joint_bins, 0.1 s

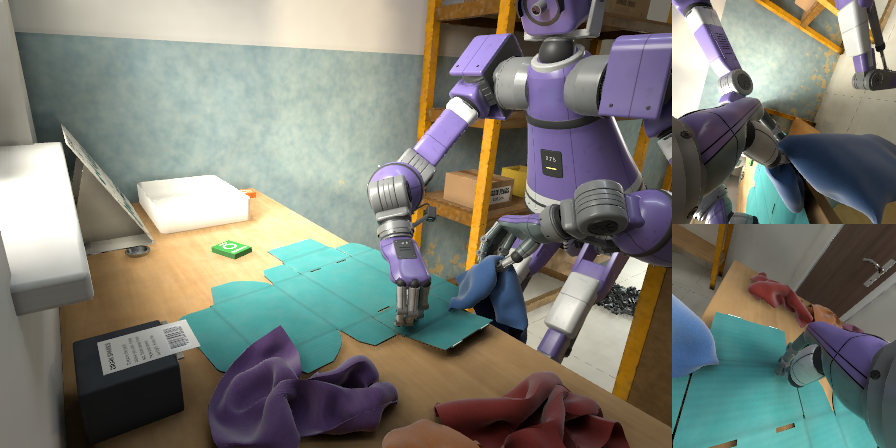R joints 73 6 -48 71 52 -60 -27, 562 95 761, 3 7 -100, 41 91 7, 0, tips 14 55 118, 21 47 122, 3 52 123, -13 57 122. L joints 27 41 -12 126 84 -72 -91, 364 102 813, 41 -35 -84, 42 89 -16, 0, tips 11 -34 125, 21 -47 125, 7 -49 126, -13 -47 122. Torso joints 384. Base. Camera 1036 560 1155, -53 -78 -33, -83 55 2

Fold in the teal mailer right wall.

132 126 127 123 137 122 115 28 128 126 128 128 129 128 128 129 128 128 129 128 135 128 127 127 128 125 134 0 128 128 128 128 128 128 128 128 128 128 128 128 128 128 128 128
